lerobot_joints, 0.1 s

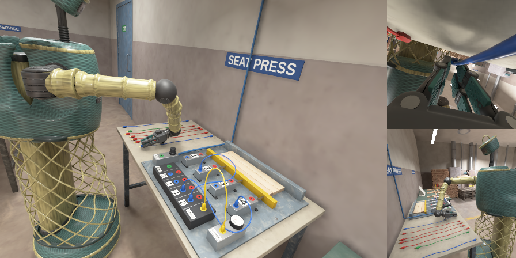R joints 94 -6 44 87 -28 -100 36, 447 74 45, -82 -50 -28, 52 -85 0, 14. Torso joints 716. Base. Camera 688 -1067 649, 6 92 -38, 99 -1 12
{"j1.pos": 93.8, "j2.pos": -5.6, "j3.pos": 43.9, "j4.pos": 87.3, "j5.pos": -27.6, "j6.pos": -99.8, "j7.pos": 35.9, "grip.pos": 12, "t1.pos": 716.2, "forward.pos": 0.0, "left.pos": 0.0, "turn_left.pos": 0.0}

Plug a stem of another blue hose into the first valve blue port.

{"j1.pos": 97.6, "j2.pos": -4.2, "j3.pos": 45.7, "j4.pos": 90.8, "j5.pos": -27.3, "j6.pos": -98.7, "j7.pos": 37.0, "grip.pos": 0, "t1.pos": 715.1, "forward.pos": 0.0, "left.pos": 0.0, "turn_left.pos": 0.0}
